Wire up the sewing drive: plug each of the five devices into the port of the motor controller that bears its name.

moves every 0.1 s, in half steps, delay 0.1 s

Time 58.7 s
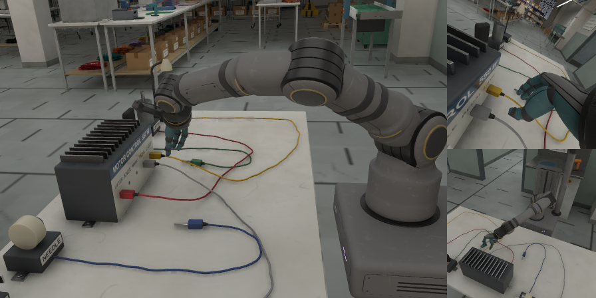C524 R469600483470595511535501594029t513518605i518560605m504560605e535536405

R587522566502510500500
R578524558502508500500
R562524548
R540520531
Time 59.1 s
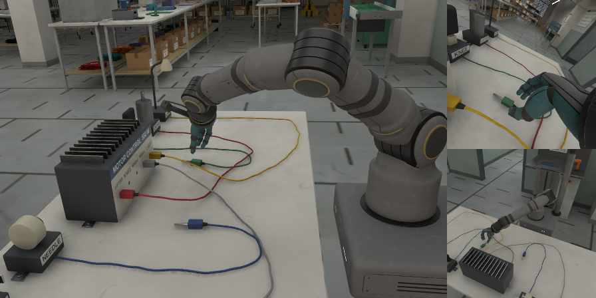C524 R481604493471595512539500592029t513519605i518560605m504560605e536534406

R519512517500502500500
hold
hold
hold
R490522503500508498500
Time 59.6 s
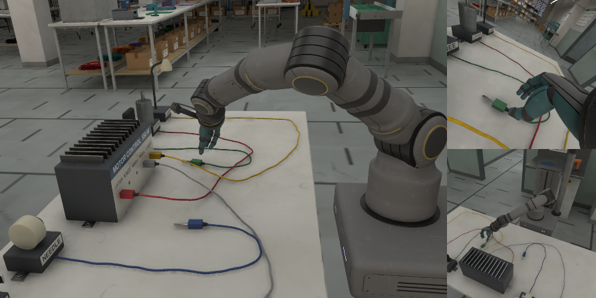C524 R485606495471595513540500592029t513519605i518560605m504560605e536534408

R480544503500514498500
R478554504500514500500
R482546503e477530512
R490530503
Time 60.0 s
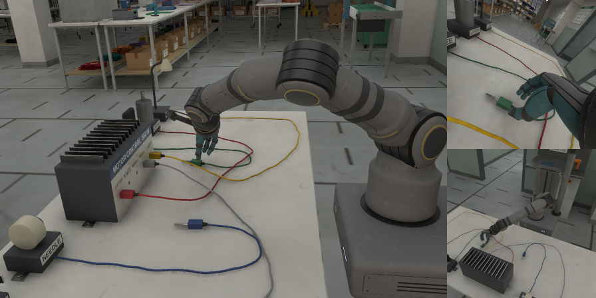C524 R482612496472595515546500589029t513519605i518560605m504560605e532539408

R494520502
hold
hold
hold
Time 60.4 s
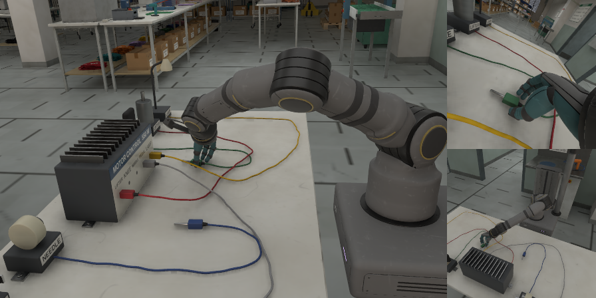C524 R481616496472595515547500588029t513519605i518560605m504560605e530541409

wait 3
R500500500
hold
hold
Rt500506500i500496500m500496500
hold
Rt500505500m500495500
Rt500504500i500496500m500495500
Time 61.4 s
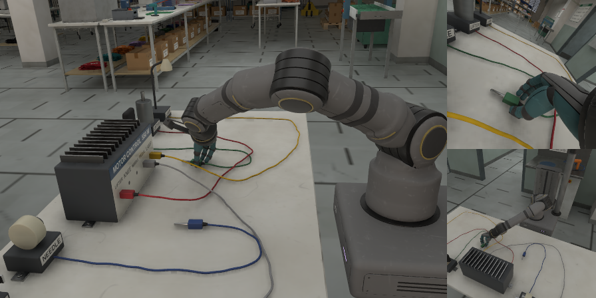C524 R481616496472595515547500588022t513522605i518557605m504557605e530542409

Rt500504500m500496500
Rt500504500i500496500m500495500
Rt500505500i500496500m500495500
Rt500499500i500501500m500495500
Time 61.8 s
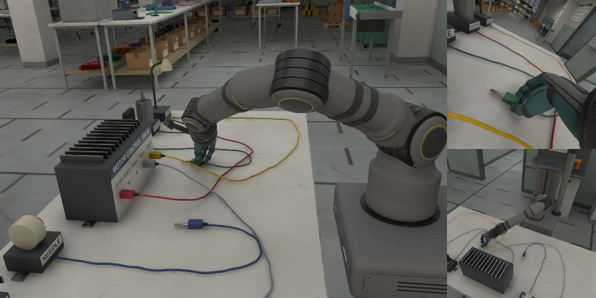C524 R481616496472595515547500588013t513527605i518554605m504551605e530542409

Rt500503499i500499500m499500500
Rt501509497i500495499m500499499
Rt501516495i499491497m500498498
Rt501516495i499491497m500496498
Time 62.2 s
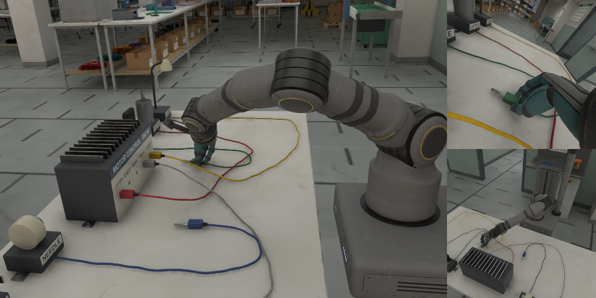C524 R481616496472595515547500588011t513528604i518553605m503550605e530542409

R500494500i499490497
R498480496m500495498
R495460490
R493438484
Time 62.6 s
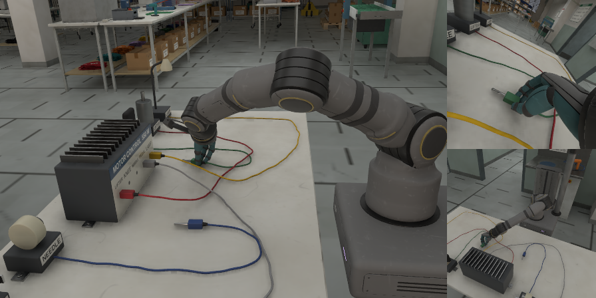C524 R481614496472595515547500588010t513529604i517553605m503550605e531540409

R490424467500496500500
R484422439498492498500
R478438411498488498500
R474462390500488500500
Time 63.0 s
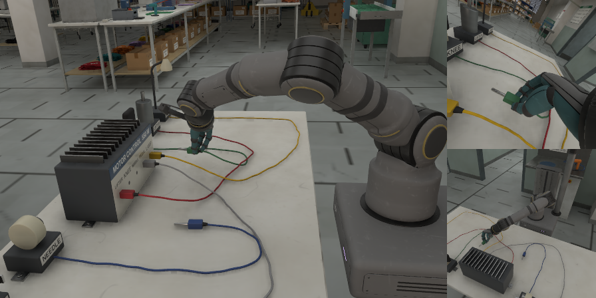C524 R478602488472595514544500590010t513529604i517553605m503550605e537535403

R473484378500486500500e542488441
R473494374500486500500e540494445
R473500374500486500500e536500449
R469504376500486500500e531508454
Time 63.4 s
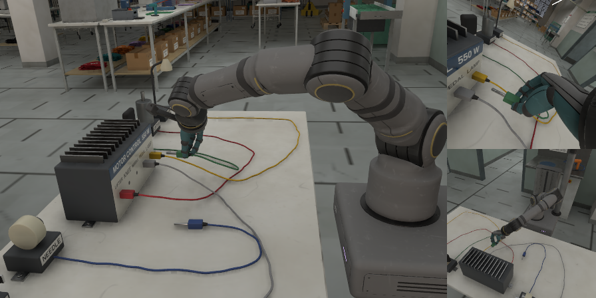C524 R474599467471595512537500593010t513529604i517553605m503550605e544534393

R462512390498488500500
R454524421498492500500
R453530453
R458530479
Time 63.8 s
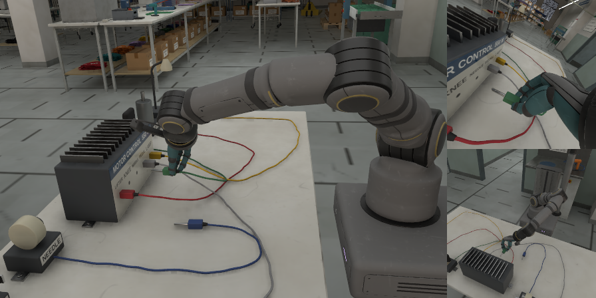C524 R468600451470595510531500595010t513529604i517553605m503550605e546536389

R471524494
R484512501500498500500
hold
R498500502
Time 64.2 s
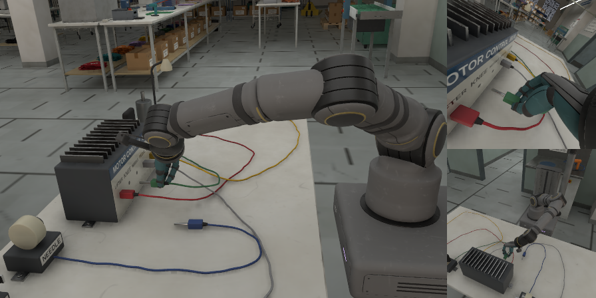C524 R463605448470595509530500595010t513529604i517553605m503550605e541541389

hold
hold
R492498501500496500500
R482498501500492502500
R478498502
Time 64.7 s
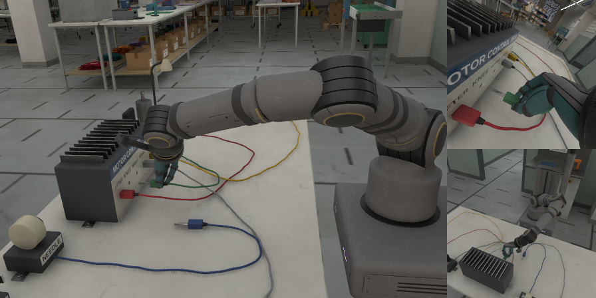C524 R462605448470595509529500596010t513529604i517553605m503550605e541541389

R478498504
R482500505
R484500503
R488500503
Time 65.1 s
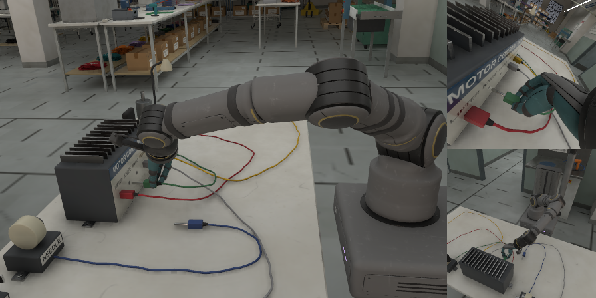C524 R458605448469595508526500596010t513529604i517553605m503550605e539542391

R488498503
R490498503
R490500503
hold
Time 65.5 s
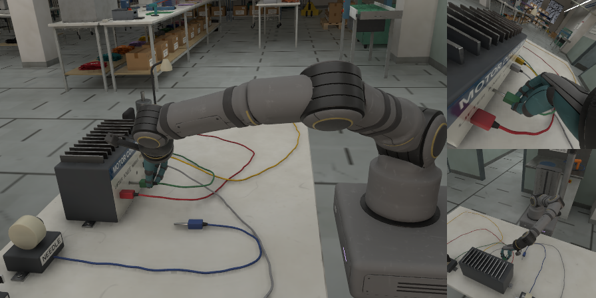C524 R456605448469595508526500596010t513529604i517553605m503550605e538543392

hold
hold
R500498502
hold
hold
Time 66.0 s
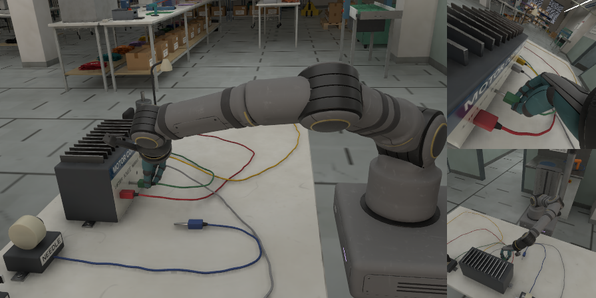C524 R456605448469595508526500596010t513529604i517553605m503550605e537544392

hold
R494500502t502518493i500488496m501494498
R488498503t503522491i500485494m501493497
R482498503
R480498503t503522491
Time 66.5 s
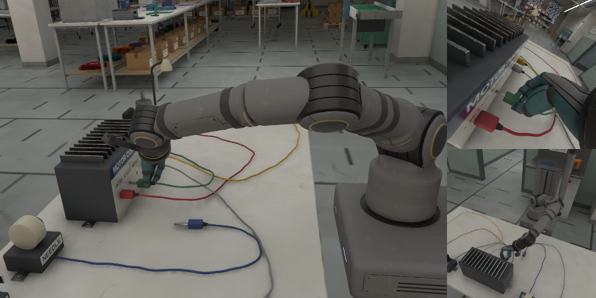C524 R455605449469595508526500596010t512529604i518553605m504550605e537544392

R478498502
R480500499
R480498499
R476498498
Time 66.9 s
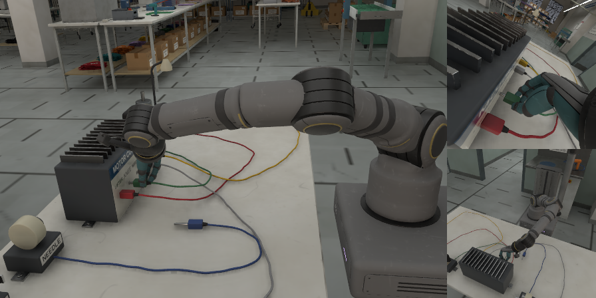C524 R453605449470595509527500596009t512529604i519553605m504550605e535546394

R474498500
R472498498
R470498500
R472498500
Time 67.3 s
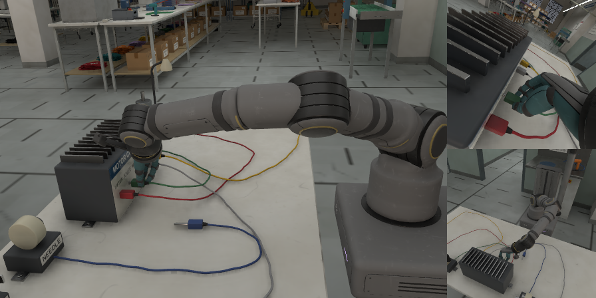C524 R450605449470595509527500596009t512530604i519554605m503551605e533548396

R478498502
hold
R490498501
R496500500
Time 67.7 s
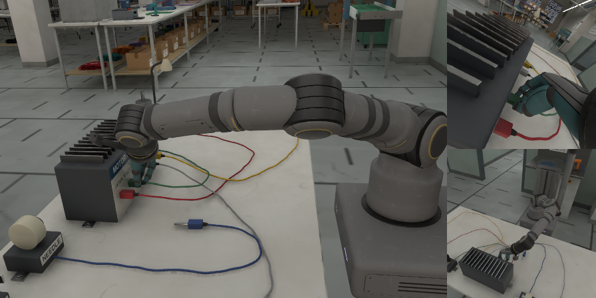C524 R450605449470595509528500596009t511531604i518554605m503551605e532548396

R502500502
R504500504
hold
hold
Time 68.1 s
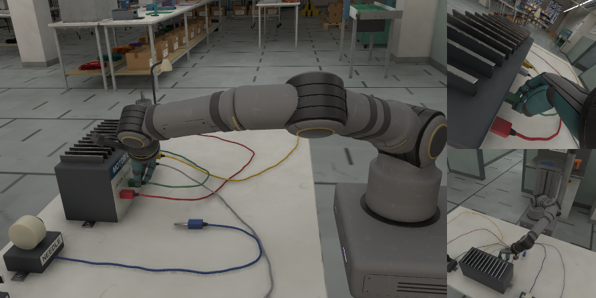C524 R450605449469595508527500596009t512530604i519553605m504551605e533547395

Rt502515494i498489496m500494498
hold
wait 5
Rt501508498i500494499m500497499
Rt500501500i500500501m500499500
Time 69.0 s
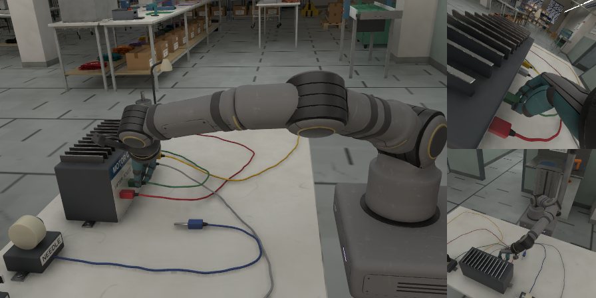C524 R450605449469595508526500596010t512529604i517553605m504550605e534547395

Rt500499500i500501500m500501500
R502500502t500499500i500502500m500502500
Rt500498499i500502499m500503499
Rt500498500i500503500m500503500
R500498502t500492500i500507500m500507500
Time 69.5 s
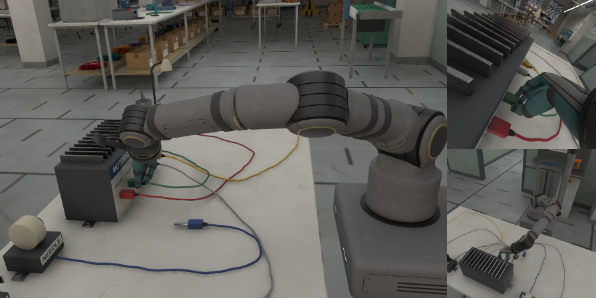C524 R450605449469595508526500596016t512526604i518556605m504553605e534547395

Ri500505500
Ri500502500m500505500
hold
hold
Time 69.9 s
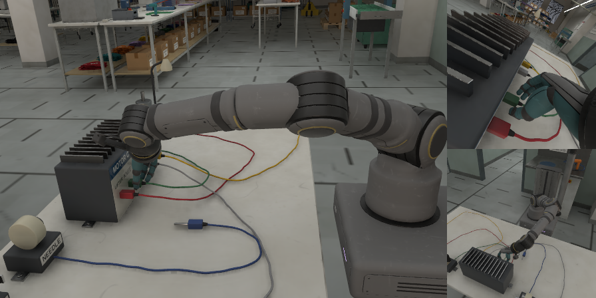C524 R450605449469595508526500596029t512519605i518560605m503560605e534547395

Rt501500500
R504494502
R508486501e508482501
R522474494
R539464483
R562472465500498500500
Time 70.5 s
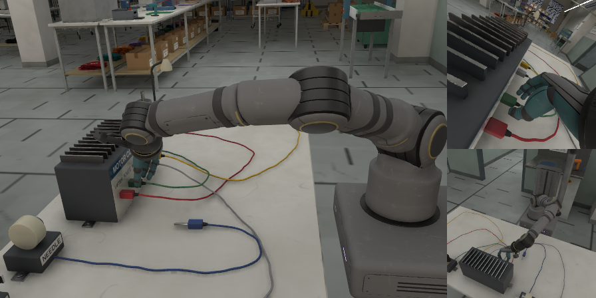C524 R452602449469595508526500596029t513519605i518560605m503560605e537543394

R582490446500496500500
R597512431500496498500
R605524424500494498500
R607528424
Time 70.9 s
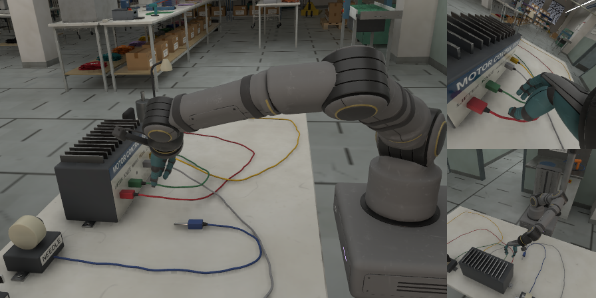C524 R464600441468595508525500597029t513519605i518560605m503560605e547537386

R607528424500494498500e599472459
R595530433
R576530446
R550526464500498498500
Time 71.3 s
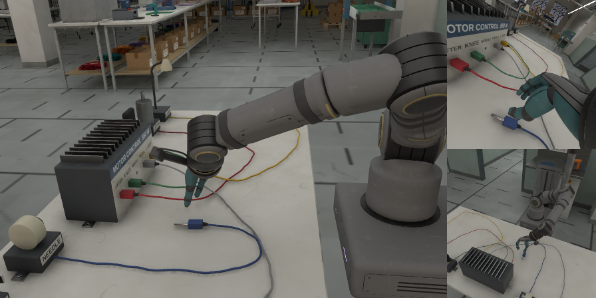C524 R484606427468595507521500598029t513519605i518560605m503560605e567532377

R525514482
hold
hold
R500500502
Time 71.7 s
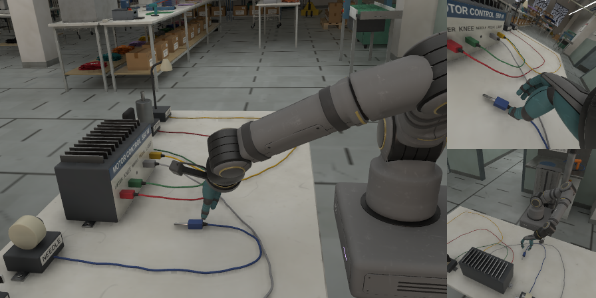C524 R489608423469595506520500598029t513519605i518560605m503560605e569532376

hold
hold
hold
R498500502
hold
hold
R498500502
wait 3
R490512503
R484524503
